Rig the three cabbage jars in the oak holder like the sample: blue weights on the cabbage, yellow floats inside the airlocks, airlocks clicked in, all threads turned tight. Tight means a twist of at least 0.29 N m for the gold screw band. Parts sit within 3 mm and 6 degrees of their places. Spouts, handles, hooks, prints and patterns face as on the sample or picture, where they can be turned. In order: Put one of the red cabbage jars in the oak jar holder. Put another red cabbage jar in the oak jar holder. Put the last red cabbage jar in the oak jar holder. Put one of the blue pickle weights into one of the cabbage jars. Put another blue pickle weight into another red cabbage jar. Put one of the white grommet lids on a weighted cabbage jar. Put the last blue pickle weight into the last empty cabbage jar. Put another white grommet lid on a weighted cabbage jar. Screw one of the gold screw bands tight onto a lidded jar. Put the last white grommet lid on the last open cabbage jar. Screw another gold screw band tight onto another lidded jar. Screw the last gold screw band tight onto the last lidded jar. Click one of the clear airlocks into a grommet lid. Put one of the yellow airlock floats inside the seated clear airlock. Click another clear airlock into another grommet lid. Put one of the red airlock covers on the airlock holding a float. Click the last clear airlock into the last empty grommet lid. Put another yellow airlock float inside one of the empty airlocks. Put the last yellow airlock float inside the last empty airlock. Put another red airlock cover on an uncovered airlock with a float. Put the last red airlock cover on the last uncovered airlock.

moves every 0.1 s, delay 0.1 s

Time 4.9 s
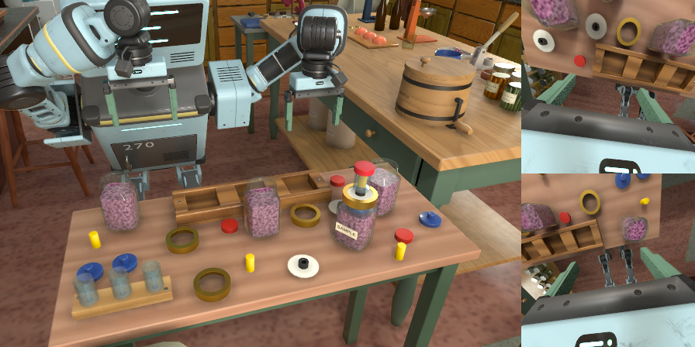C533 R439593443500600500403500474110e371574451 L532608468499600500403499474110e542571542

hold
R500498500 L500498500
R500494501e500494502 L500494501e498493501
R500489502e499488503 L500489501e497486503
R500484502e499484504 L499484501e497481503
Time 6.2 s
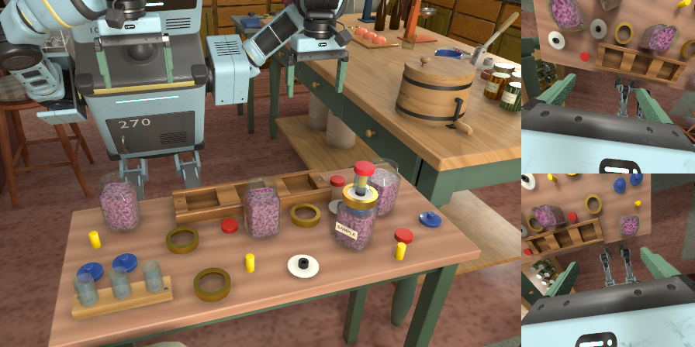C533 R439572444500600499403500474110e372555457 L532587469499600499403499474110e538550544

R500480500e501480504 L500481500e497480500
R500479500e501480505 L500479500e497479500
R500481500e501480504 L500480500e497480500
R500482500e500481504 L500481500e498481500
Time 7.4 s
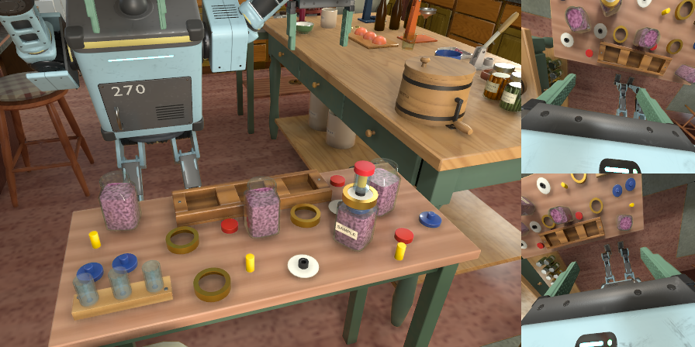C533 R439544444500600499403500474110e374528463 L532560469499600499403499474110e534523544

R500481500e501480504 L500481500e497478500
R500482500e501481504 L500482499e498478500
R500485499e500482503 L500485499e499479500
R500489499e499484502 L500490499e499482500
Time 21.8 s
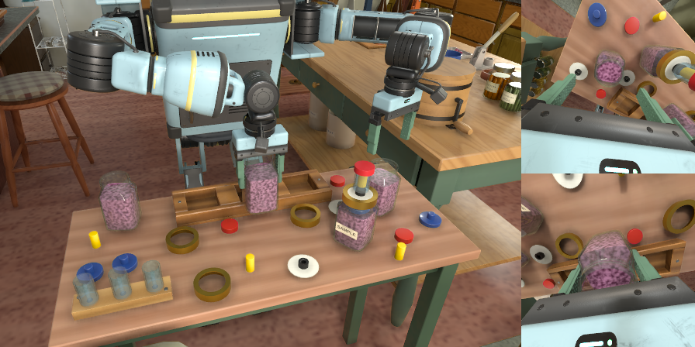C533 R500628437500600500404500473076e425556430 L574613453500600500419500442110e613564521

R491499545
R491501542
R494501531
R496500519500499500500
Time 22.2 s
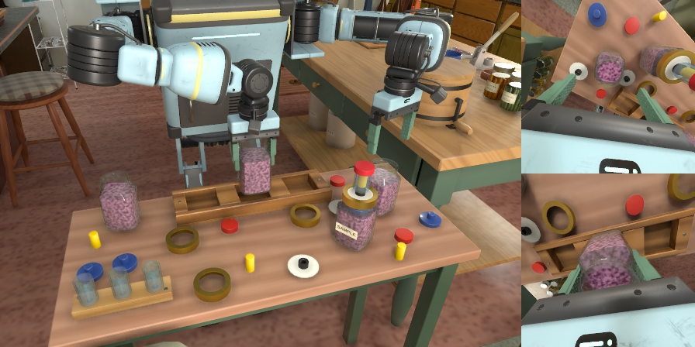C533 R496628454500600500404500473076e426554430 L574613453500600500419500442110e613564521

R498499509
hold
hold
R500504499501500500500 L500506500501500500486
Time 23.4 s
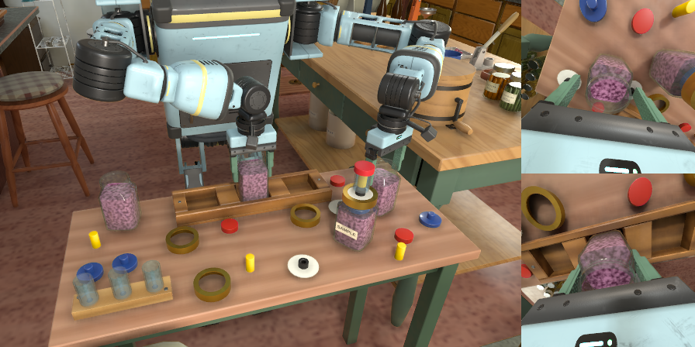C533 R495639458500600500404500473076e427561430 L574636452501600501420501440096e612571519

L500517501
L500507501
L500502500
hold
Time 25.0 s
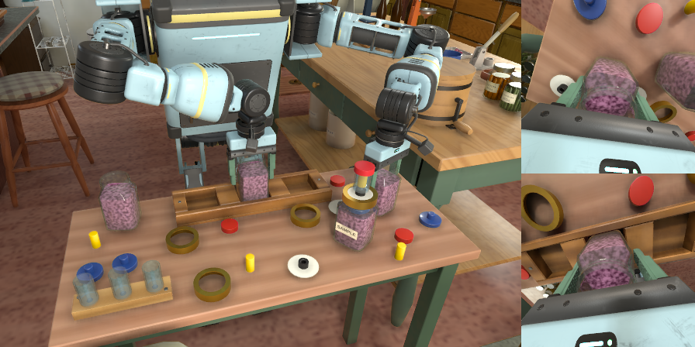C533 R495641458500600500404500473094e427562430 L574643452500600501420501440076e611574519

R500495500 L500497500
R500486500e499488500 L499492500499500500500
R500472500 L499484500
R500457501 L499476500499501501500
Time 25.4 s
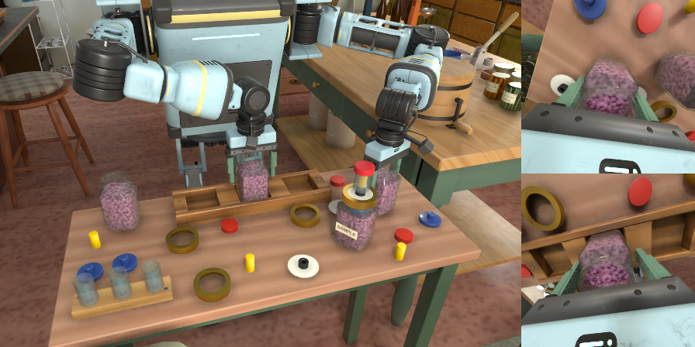C533 R495638458500600500404500473094e427559430 L574642453500600500420500440076e611574519

R497454500501501500500 L494472501500503500500
R492463498501502500500 L486476504500506500500e500489498
R479476494500504501503 L476482507500507500500e499492495
R463488490500505501500 L468487510500507500500e497496491
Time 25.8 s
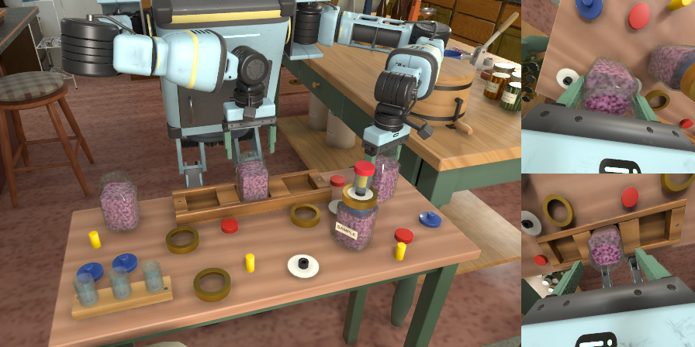C533 R493620458500600501403500475094e423549430 L571632453500600500417500444076e612570519

R451496487500505500500 L462491512500507500500e495499487
R446498486500504500500 L461492511500506500500e494499485
R445500486500504500500 L462495512500506500500e493500483
R447501486500504500500 L462497512500506500500e491502480
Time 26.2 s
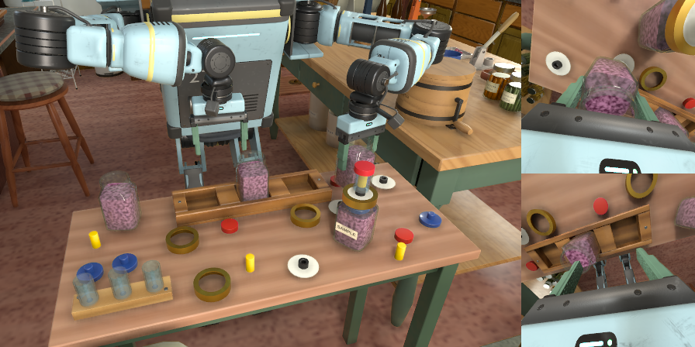C533 R474617452500600500402500482097e401547431 L556628458500600500412500453076e610569514

R447502486500503501500 L462497512500506500500e489503478
R447502486500503501500 L461497512500506501500e488501477
R446503486500504501500 L462499512500506501500e486501476
R446504486500504501500 L465499512501507500500e485502476
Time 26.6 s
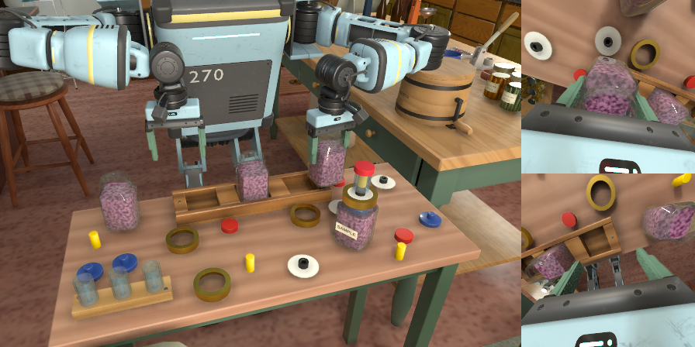C533 R453617447500600500401500486097e375549438 L542628463500600499408500460076e605570505

R447503486500504501500 L472499509501507500500e487502480
R447504486499504501500 L482499506500507500500e491501487
R455503488499505501500 L491499503500505500500e495501493
R467502492500505501500 Le498498497
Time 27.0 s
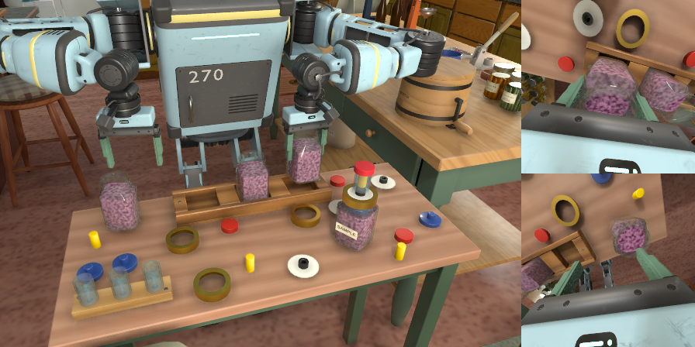C533 R427619440500600500400500493097e352555454 L527628468500600500404500471076e600572496

R481502495500504500500 L500498500
hold
hold
hold
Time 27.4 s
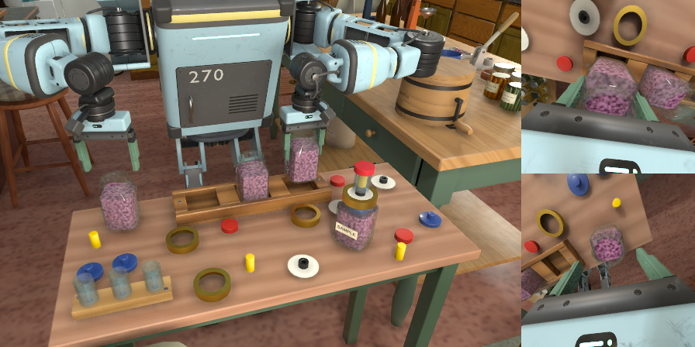C533 R417620438501600500400501499097e345558462 L526628468500600500404500473076e599571496

hold
R499506500 L499503500500501500500
R499513499500500501500 L498509499
R499524499 L498511499500501500500
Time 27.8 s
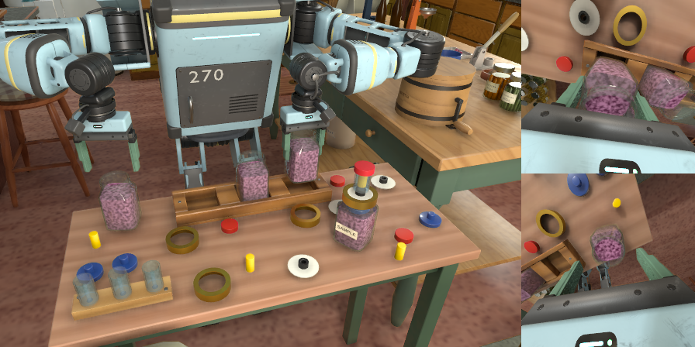C533 R418621438500600500400500498097e345558462 L526629468500600500404500473076e599572496

R500532499500499500500 L499510499
R500536500 L500512500
R500536501 L500515500
R500527501e504505495 L500515500
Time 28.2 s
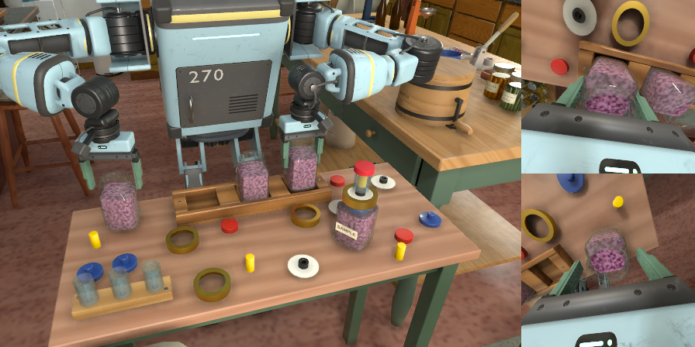C533 R417634437499600501400499498097e346562460 L526635468500600500403500474076e598575495

R500517501 L500513501
R500507500 L500505500
hold
R499500500
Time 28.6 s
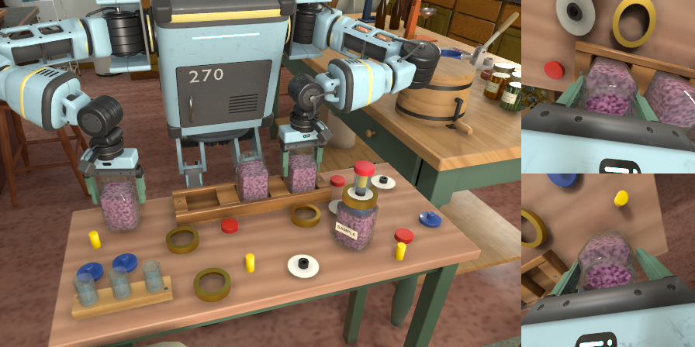C533 R417642438499600500400499498097e347563458 L526641467500600500403500474076e598578496

R500500500500500500466
R500500500
hold
hold
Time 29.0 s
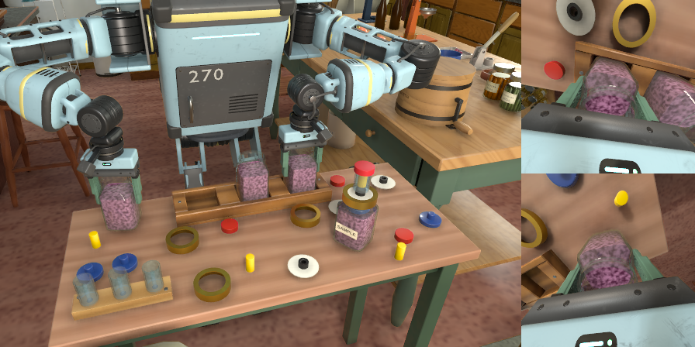C533 R417642438499600500400499498076e347563458 L526641467500600500403500474076e598578496

hold
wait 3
L500501500500500500518
hold
hold
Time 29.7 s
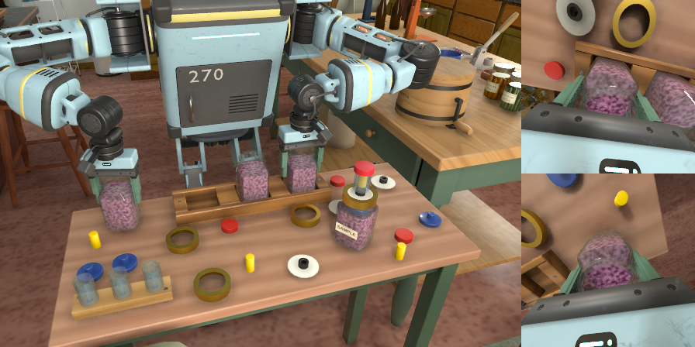C533 R417642438499600500400499498076e347563458 L526641467500600500403500474088e598578496

hold
R500497500 L500495501
R500492500 L500485501
R504484500499498499500 L500471500
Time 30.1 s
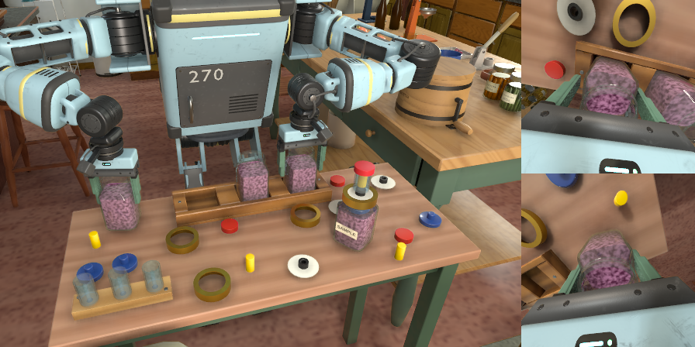C533 R417642438499600501400499498076e347564458 L526639468500600500403500474094e598578496

R510477502499497499500 L500458500
R519473505500496500500 L501453500e502472498
R528476507500495500500 L504459499500499500500
R535481508500495500500e526487474 L515474495500497500460
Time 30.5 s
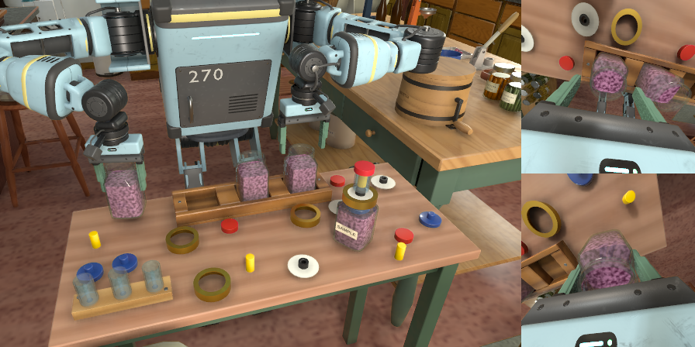C533 R423633439500600500400500493076e349561457 L526621467500600499403500474094e599569495

R538486510500495499500e530488473 L531490489500495500460
R539489510500495499500e533491474 L543502485500495500460
R540492511500496500500e538492473 L549510483500495500460
R539494510500496500500e541493475 L550516483500496500500
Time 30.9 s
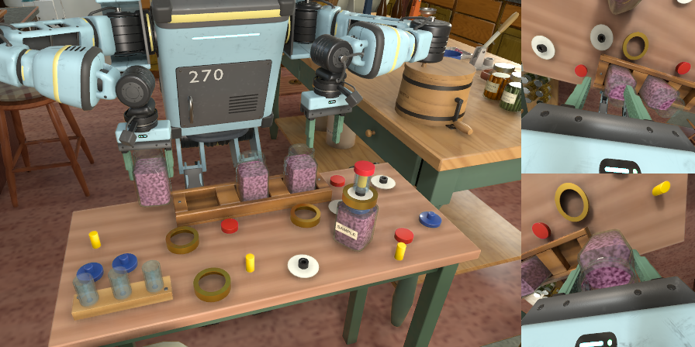C533 R437628443500600500401500486076e362556445 L538617463500600500405500468059e605565503

R538497510500496500500e541496478 L549519483500496500500
R537498509500495499500e541497482 L548518483500496500500
R535500509500495499500e538499485 L548520483500497499500
R529501508500495500500e533500489 L548521483500497499500
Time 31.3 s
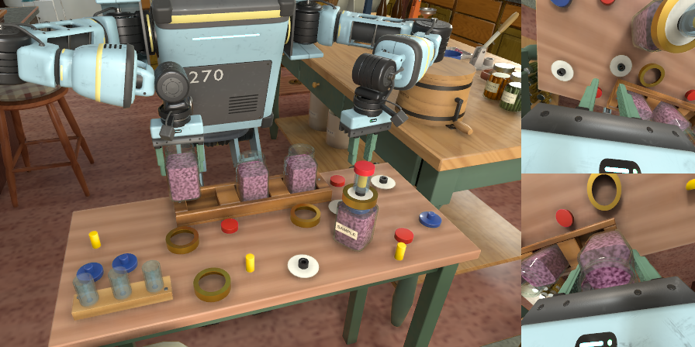C533 R456627447500600500402500479076e380554435 L562626454499600500408499462034e610568514

R518503505500495500500e523502494 L548522483499497500500
R509502502e510501497 L547522484499497500500
R502501501500499499500e502501499 L546523484500497499500
Re500498501 L546522484500496499500
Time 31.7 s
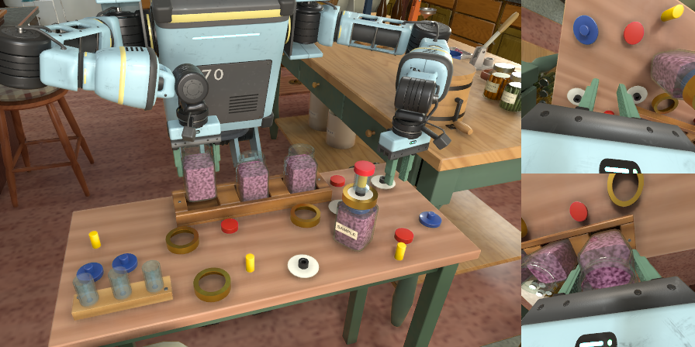C533 R463629449500600500404500474076e391555431 L581635447499600500409499458034e611571519

L545521483499495499500
L539520486499495499500
L528516491500495500500
L515507494
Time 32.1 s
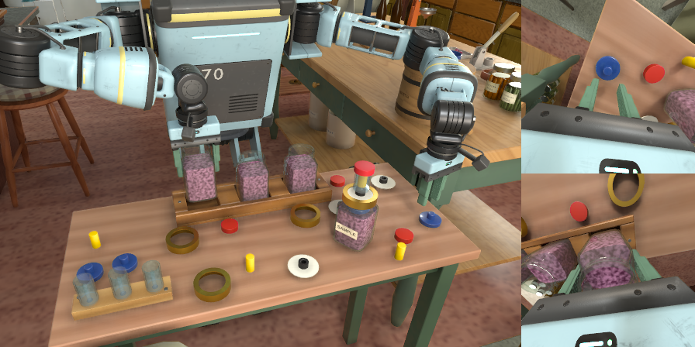C533 R463629449501600500404500473076e390555431 L601645440500600500413500451034e610574516

L506503497
hold
L499500500500499500500
hold
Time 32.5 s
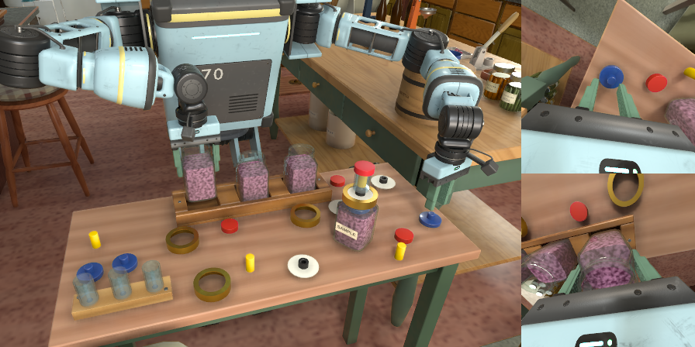C533 R463629449501600500404500473076e390555431 L604646439500600500414500449034e609575515

hold
hold
R501502501500500501500 L498507498500500499500
R501506502 L497514496
R500509502 L498518497
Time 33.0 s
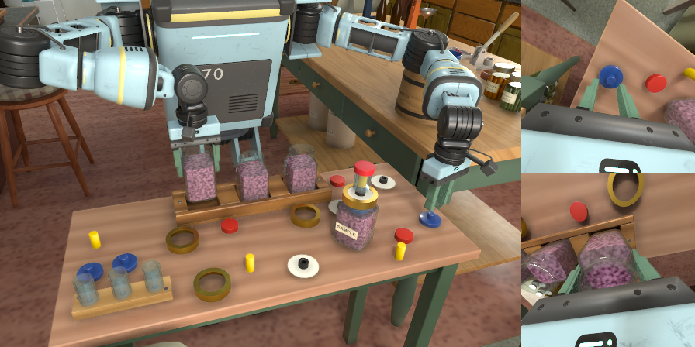C533 R463629449500600500404500473076e391555431 L604647438500600500414500449034e609576514

R500509501 L499516499500500500473
R500512501 L499510500
R500514501
R500514500
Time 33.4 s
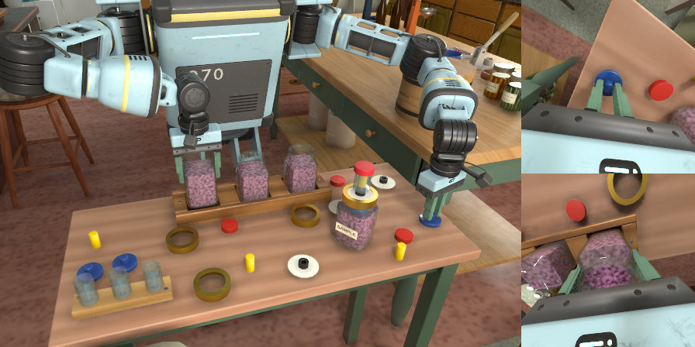C533 R463635450500600500404500473076e392559431 L603654438500600500414500449017e608579512

R500511500
R500505500
hold
hold
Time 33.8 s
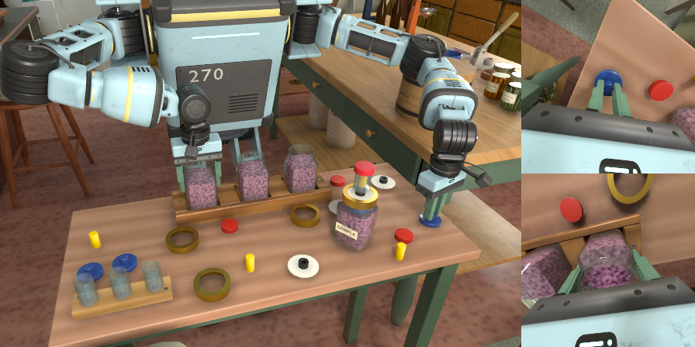C533 R463640450500600500404500473076e393562430 L603654438500600500414500449016e608579512

R500500500500499500518
hold
R500500501500500500500
hold
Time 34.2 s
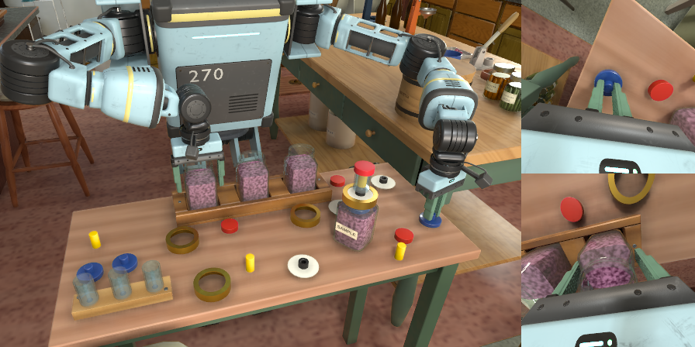C533 R463640450499600500404499473094e393562430 L603654438500600500414500449016e608579512

R500496500 L500497500499500500500
R500488499500500499500 L499491500
R500474499 L493482503
R499461500 L482475507
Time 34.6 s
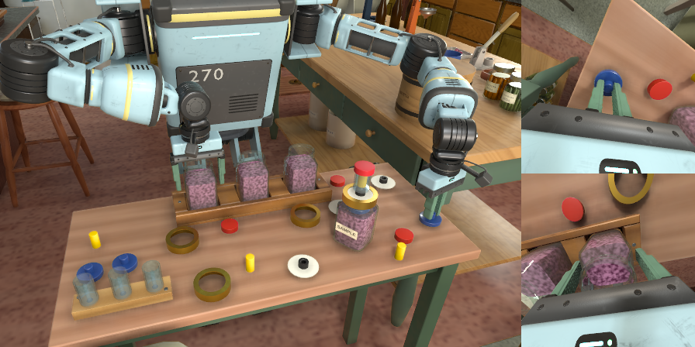C533 R463638450500600500404500473094e392561431 L603652438500600499414500449016e608578513

R499456500500501500500e494472504 L473472511e506486509
R498459499500502500500 L467472512
R492470492500504500460 L464473514
R483485481500506501460 L463475514
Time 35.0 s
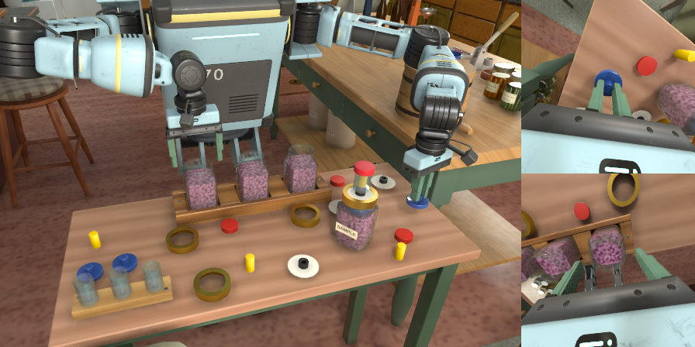C533 R463620449501600500403501474094e389550432 L592641442501600499414500449016e611573517

R474498471500507501460 L461476515
R469508465500507500463 L461477514
R466514463500506500500e467510514 L461478514500500501500
R466517464500506500500e471509514 L460479515
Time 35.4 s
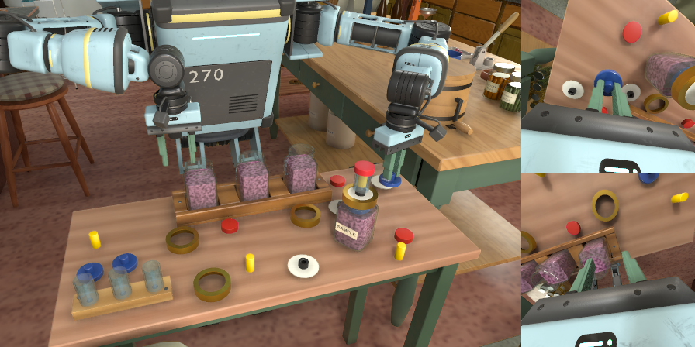C533 R453618438500600500401500484042e376551437 L575630449501600499414500449016e611570518

R468518465500505500500 L460479515e497491490
R468520465500504501500 L460481515e495491487
R468521464499505501500 L459481515e493492484
R468522465499505500500 L459482515e492493482
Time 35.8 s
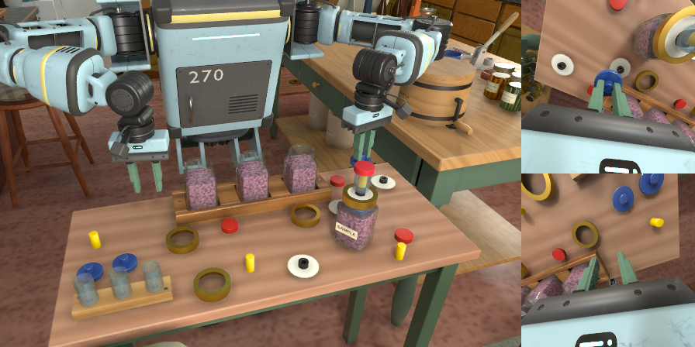C533 R440624424501600500400501491034e365556443 L560622455500600499414500449016e610567514

R469522467500505500500 L459485516e489494478
R469523467500505500500 L458486516e487494475
R470523467499505500500 L459489515e485494474
R471525468499506500500 L461495514
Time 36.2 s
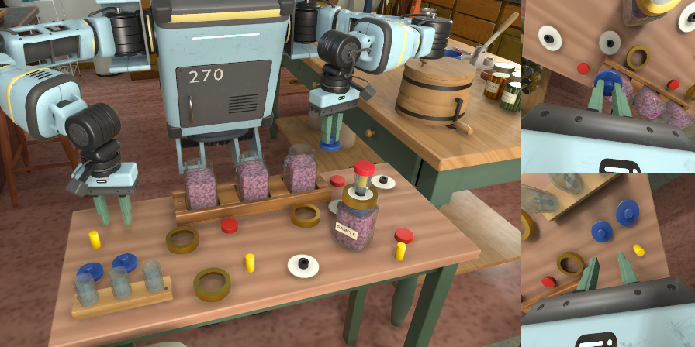C533 R424635407501600501400501499034e361560446 L540614463501600499414500449016e605564504

R475522473499507501500 L469501511
R484518482500507501500 L483509507
R492510490500505500500 L493509503
hold
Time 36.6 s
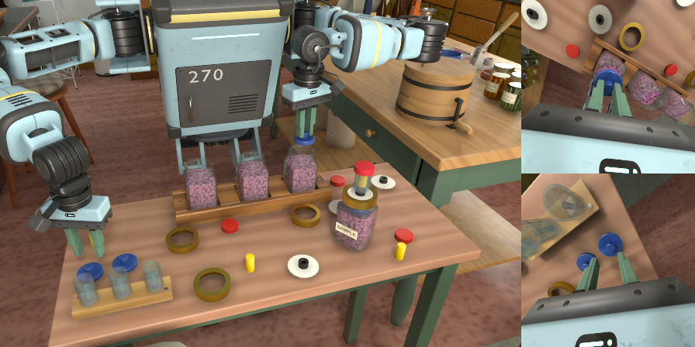C533 R414645396500600500400500509034e361564445 L527614468501600499414500449016e599564495

R500500500
L500500500
hold
R500504499 L500503500
R499511498 L499507500501500501500
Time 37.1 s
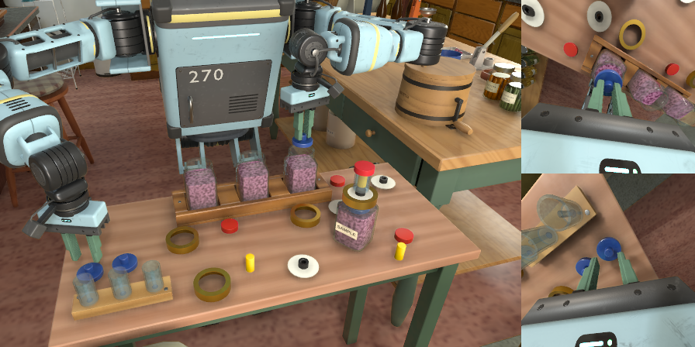C533 R413646395500600500401500511034e361565445 L526615468500600499414500449016e599565495

R498516499 L499511500
R498517499 L500514500
R499513500499500500473 L500517501
R500506500 L500519500
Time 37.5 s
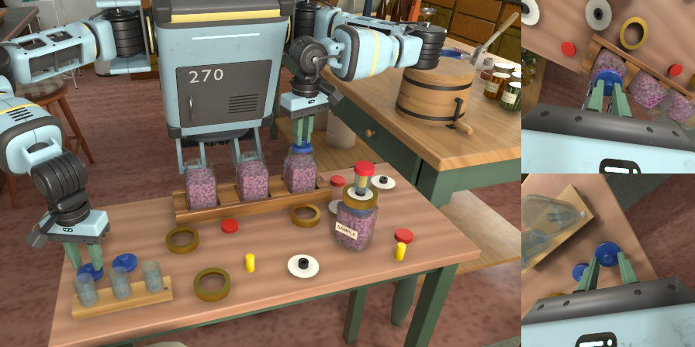C533 R413651394500600500401500511034e362567444 L526619468500600500414500449016e599567495

L500519500
L500515500
R500500500 L500509500
hold
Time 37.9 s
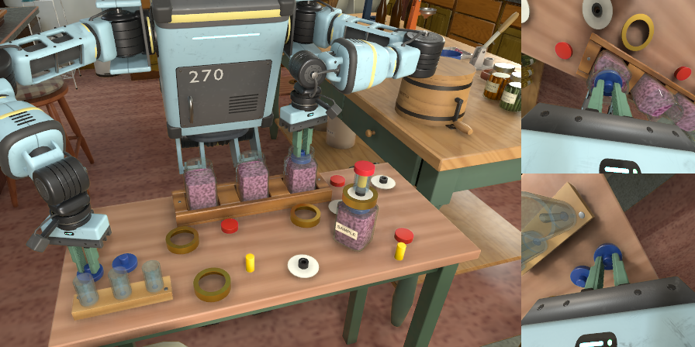C533 R413654394500600499401500511016e362568444 L526628468499600500414500449016e599572495

hold
L500501500500500500510
L500501500500500500507
hold
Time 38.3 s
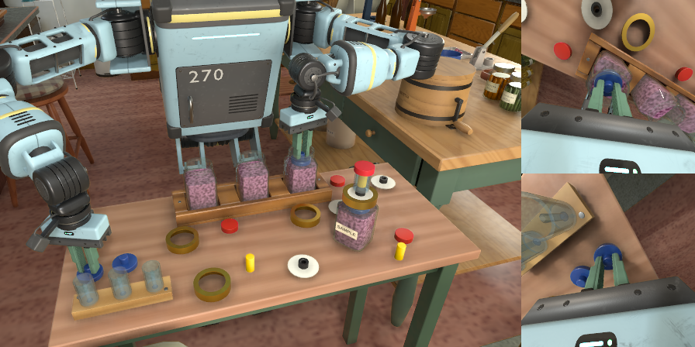C533 R412654394500600499401500511016e362568444 L526629468499600500414500449020e599573495

hold
R500499500 L500498500
R501492501501500501500 L500490500500500499500e500491498
R504482504 L500481499e499485497
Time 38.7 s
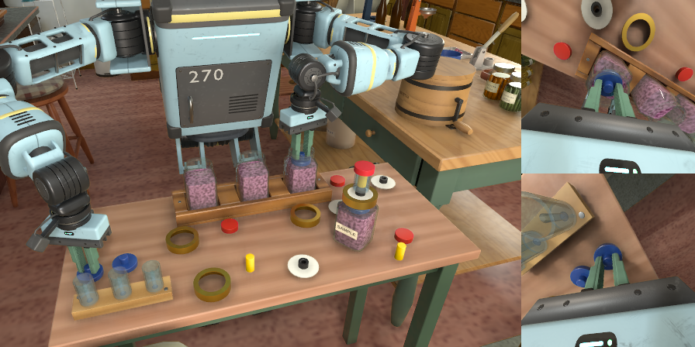C533 R413654394500600499401500511016e362568444 L526629468499600500414500449023e599573495

R513473513 L500473497
R521468523 L500471492500500500515
R527466529 L499483478
R530468531e500485500 L499499463
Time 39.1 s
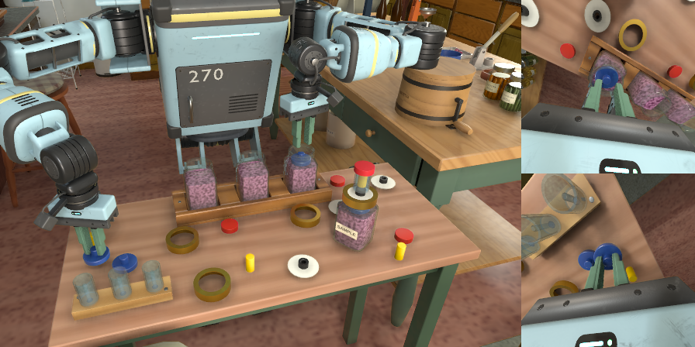C533 R418643400499600500401499511016e361564445 L526618466500600500414500449023e598566494

R531471533e506485496 L499511454
R532472534501500499500 L499518451
R533472534 L499522451e480509481
R534472535 L499524451e478508481
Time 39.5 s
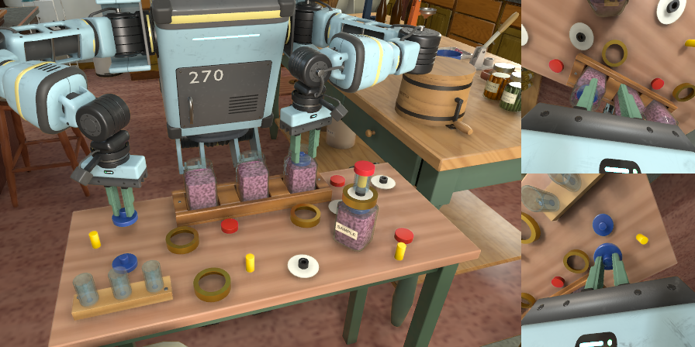C533 R431630414499600500401499511016e363558444 L525621448500600501414501449038e592568487

R533475535 L499526452e476511481
R533478536 L499527452e474513481
R535478537 L499528452e471513481
R534481537 L499528454e468513482
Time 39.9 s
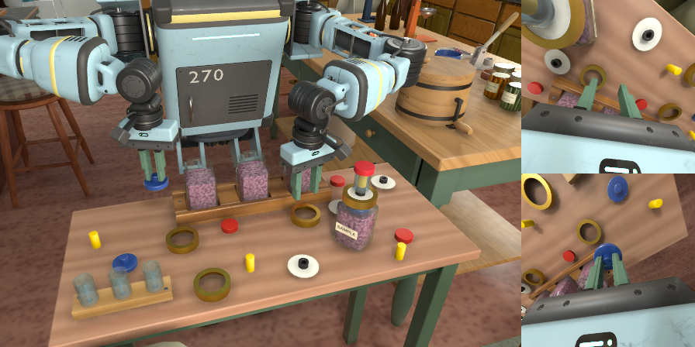C533 R446618430500600500401500511016e371552440 L524632426500600501414501449038e581572478

R534486537 L499528454e464514482
R532493534 L499527456e461513483
R522502524 L499522466
R512508513 L499514477
